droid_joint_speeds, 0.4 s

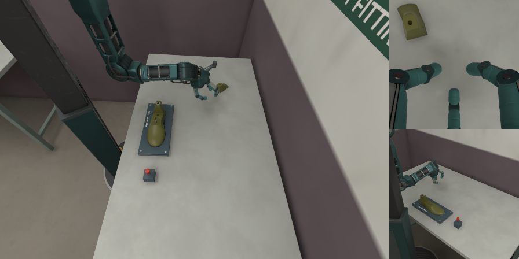R joints 44 -1 104 49 -80 74, 439 -205 77, 47 -25 -85, -60 -80 -9, 44, tips 0 -30 152, 26 15 152, -27 15 152. Torso joints 811. Base. Camera -30 -694 724, 35 45 -82, 82 -57 4

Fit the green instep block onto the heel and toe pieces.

[-0.51, 0.97, -1.14, -0.07, -0.43, 0.28, 0.69, 0.000, 0.000, 0.000, 0.000, 0.000, 0.000, 0.000, 0.000, 0.000, 0.000, 0.000, 0.000, 0.000]
